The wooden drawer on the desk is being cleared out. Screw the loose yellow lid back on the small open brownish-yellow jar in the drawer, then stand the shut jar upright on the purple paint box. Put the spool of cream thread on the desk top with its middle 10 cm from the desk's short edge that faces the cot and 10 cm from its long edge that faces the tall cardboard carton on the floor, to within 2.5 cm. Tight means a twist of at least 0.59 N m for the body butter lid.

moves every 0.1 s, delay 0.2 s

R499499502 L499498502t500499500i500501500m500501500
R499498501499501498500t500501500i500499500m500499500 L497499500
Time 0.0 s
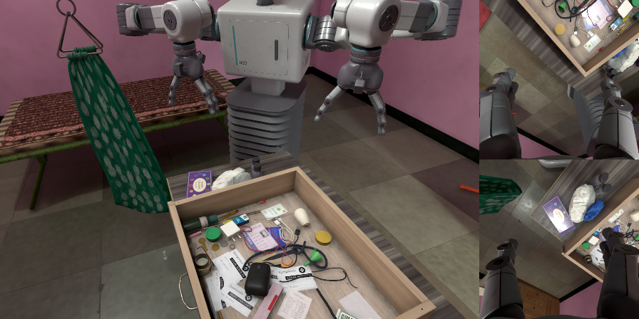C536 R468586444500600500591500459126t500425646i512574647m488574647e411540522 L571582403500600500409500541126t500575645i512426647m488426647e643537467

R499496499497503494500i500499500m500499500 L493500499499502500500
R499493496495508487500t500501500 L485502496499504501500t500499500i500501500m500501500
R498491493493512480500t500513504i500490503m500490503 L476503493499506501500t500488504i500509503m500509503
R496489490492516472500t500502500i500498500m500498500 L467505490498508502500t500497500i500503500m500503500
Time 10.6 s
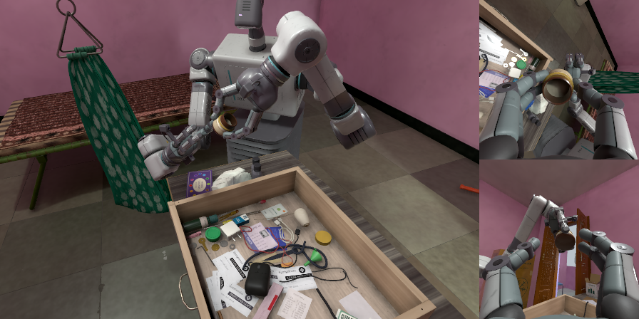C536 R482583401566430471449488415060t500461645i512538646m488538646e456654510 L494574392432573505439439550034t500526645i512477646m488474647e586600431

L482513512
L485512509
L490509506
R500498502 L494505504
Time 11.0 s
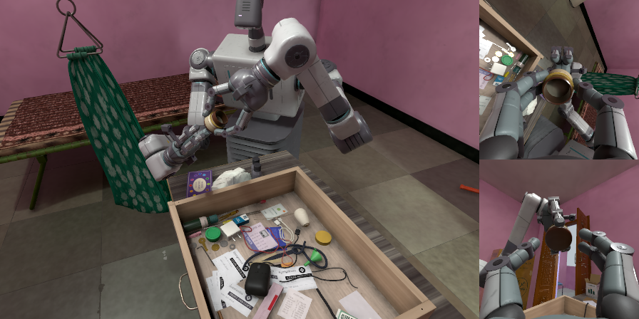C536 R484582399566430471449488415060t500461645i512538646m488538646e456652508 L488577397429570507440434545034t500526645i512477646m488474647e585605431

hold
hold
hold
hold
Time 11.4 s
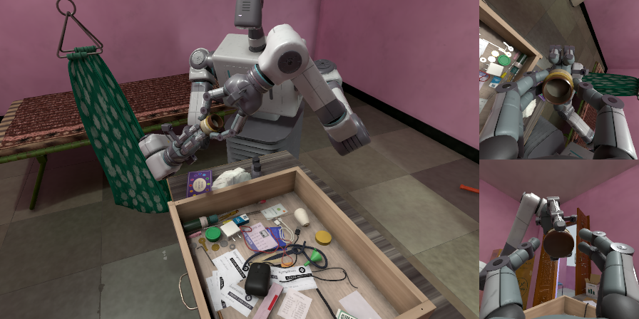C536 R484582399566430471449488415060t500461645i512538646m488538646e456652508 L486579398429570507440434545034t500526645i512477646m488474647e584607432

L499499501
hold
hold
L499499502
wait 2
R499498502500500503500t500502500i500497500m500497500
R499498503501499504500t500507500i500494500m500494500
R499498503t500502500i500498500m500498500
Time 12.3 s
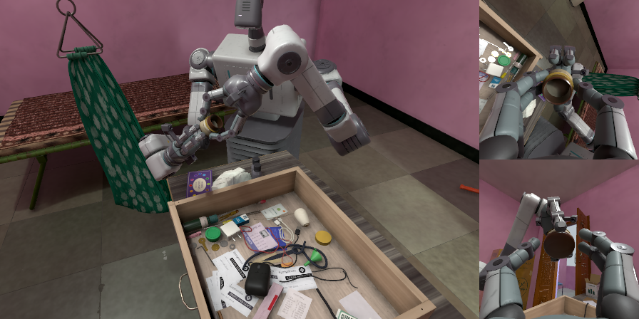C536 R484582399566430471449488415060t500461645i512538646m488538646e456652508 L486579398429570507440434545034t500526645i512477646m488474647e584607432

R500499502500500501500t500505500i500494500m500494500
Rt500509500i500490500m500490500 L500498501
Rt500512500i500488500m500488500
Rt500512500i500488500m500488500
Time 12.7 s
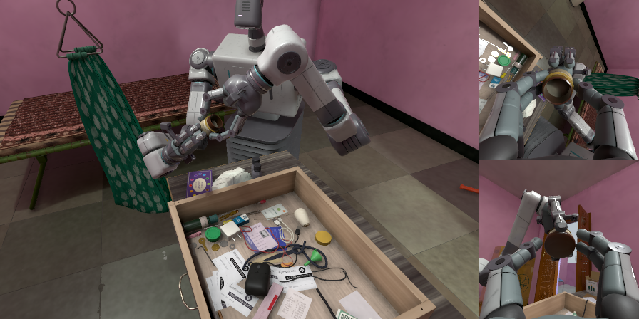C536 R484582400568433471450486414052t500465645i512534646m488534646e454652508 L486579398429570507440434545034t500526645i512477646m488474647e584607432

Rt500503499i500497499m500497499
Rt500518493i500487495m500486495
Rt500532485i500476491m500474490
Rt500539479i500470487m500468487
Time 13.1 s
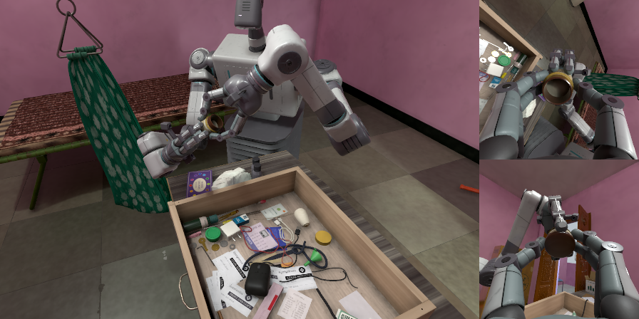C536 R484582400568433471450486414037t500472646i512526647m488527647e454652508 L486579398429570507440434545034t500526645i512477646m488474647e584607432

hold
Ri500470487m500467486
hold
Rt500535483i500471489m500468488
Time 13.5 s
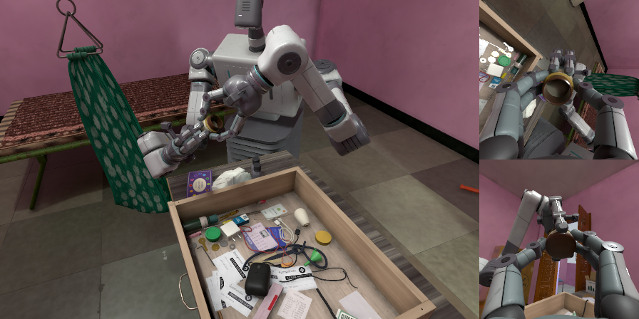C536 R484582400568433471450486414034t500475644i512524646m488527646e454652508 L486579398429570507440434545034t500526645i512476646m488474647e584607432

Rt500530487i500476491m500473490
Rt500529488i500477492m500474491 Lt500480494i500515496m500517495
Rt500532485i500474490m500471489 Lt500493498i500505499m500506499
Lt500501500i500499500m500499500
Rt500527489i500478493m500475492 Lt500501500i500499500m500499500
Lt500502500i500499500m500499500
Lt500502500i500498500m500499500
Lt500505500i500493500m500495500
Lt500506500i500490499m500493499
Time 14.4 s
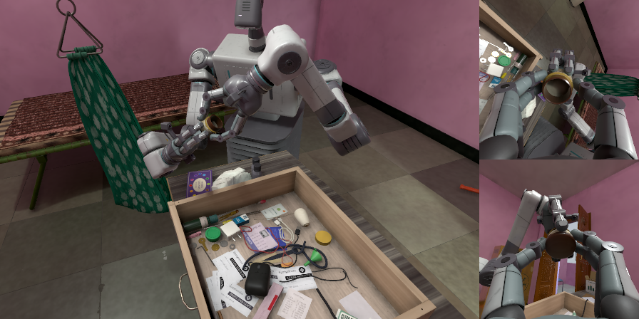C536 R484582400568433471450486414034t500475644i512524646m488527647e454652508 L486579398429570507440434545039t500529645i512474647m488471647e584607432

Lt500505500i500493499m500495499
Li500497500m500498500
hold
L503495501
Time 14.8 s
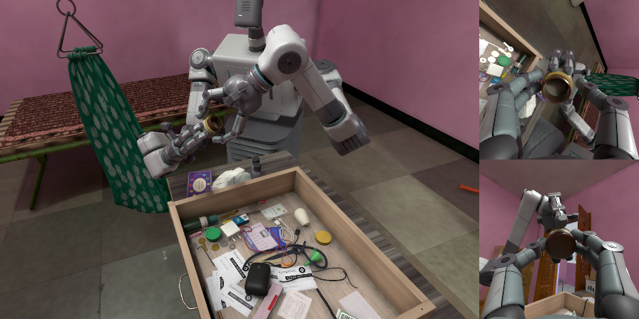C536 R484582400568433471450486414034t500475644i512524646m488527647e454652508 L486579398429570507440434545053t500535645i512465646m488465647e584607432

L507491499t500502500i500499500m500499500
L514485497
L521482495t500502500i500498500m500498500
L529486493498501497500t500502500
L534494492496504495500e520486500
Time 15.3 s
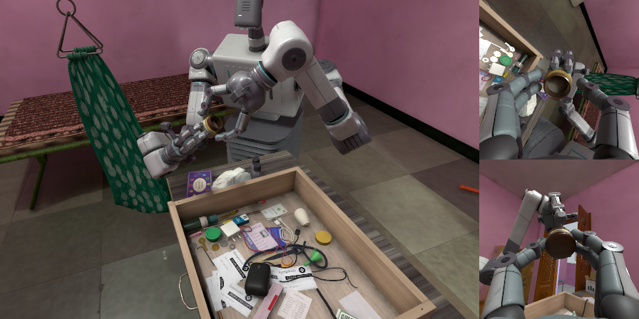C536 R484582400568433471450486414034t500475644i512524646m488527647e454652508 L489576397429570507440434545055t500536645i512465647m488464647e585605431

L538510492493506491500e535483502
L542526492492508488500e541488505
L544538492491510486500e540492508
L543542492491512485500e534497509
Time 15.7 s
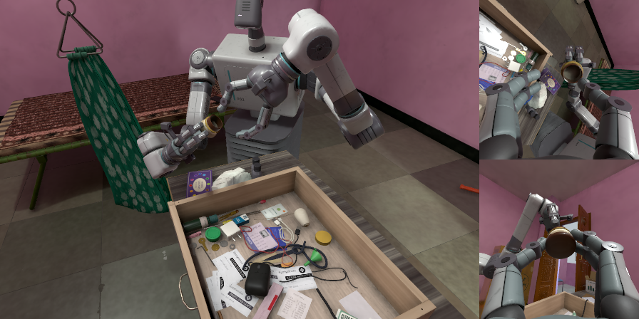C536 R484582400568433471450486414034t500475644i512524646m488527647e454652508 L502575393434575507438440551057t500538645i512463647m488463647e594600432

L542542493491512485500e532496510
L542544493492512484500e528499510
L543543493492512484500e523502509
R499498502 L542542493493513485500e518507508
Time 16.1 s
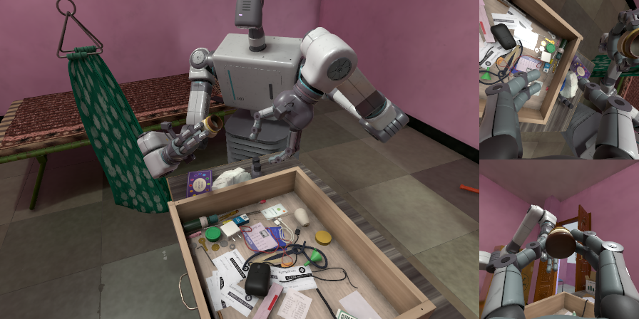C536 R484582400568433471450486414034t500475644i512524646m488527647e454652508 L521593390451587505437461567057t500538645i512463647m488463647e611598436

L540541493494512485500e516507508
L539540493495512485500e517500509
L538539494496512485500e516499509
L539539494496512486500e514503508
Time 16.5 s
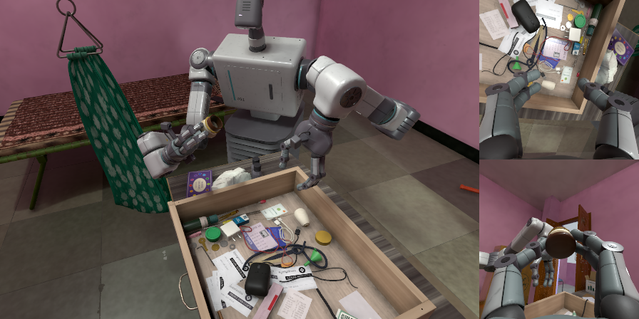C536 R484582400568433471450486414034t500475644i512524646m488527647e454652508 L539611386471596503444481580058t500538645i512463647m488463647e621599440

L535536494497511487500e509508506
L530532495498510488500e507507505
L521521497499507492500
L513512499499505495500
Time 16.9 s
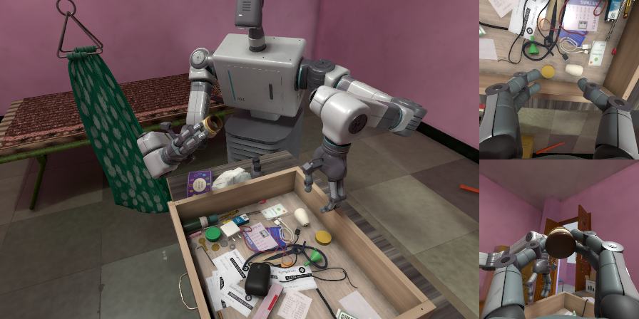C536 R484582400568433471450486414034t500475644i512524646m488527647e454652508 L555627383491600501456495589058t500538645i512463647m488463647e628600444

L506504500
L501500501
hold
hold
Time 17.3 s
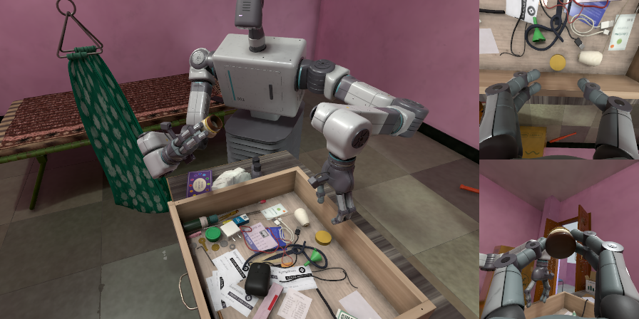C536 R484582400568433471450486414034t500475644i512524646m488527647e454652508 L562634381499600500463499593058t500538645i512463647m488463647e630601446

L499503501
L499509501
L499519501500500499500
L499528501
L499538501
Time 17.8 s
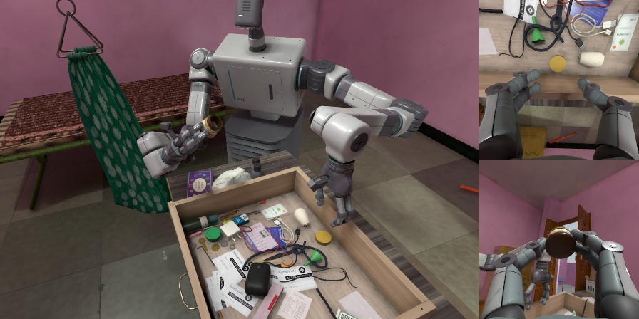C536 R484582400568433471450486414034t500475644i512524646m488527647e454652508 L561637381499600500463500593058t500538645i512463647m488463647e630601446

L500540501
L500535502
L500526502
L499517502
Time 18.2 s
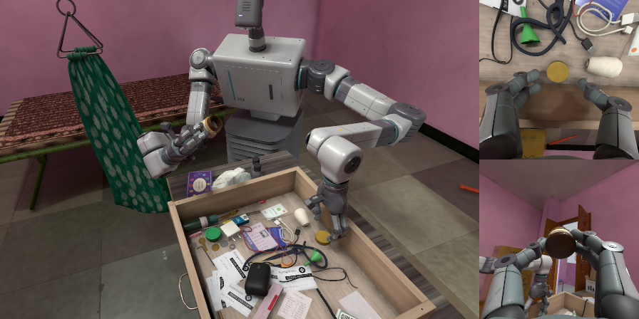C536 R484582400568433471450486414034t500475644i512524646m488527647e454652508 L561653381500600501463500593058t500538645i512463647m488463647e631606447

L499509501
hold
L500499501
hold
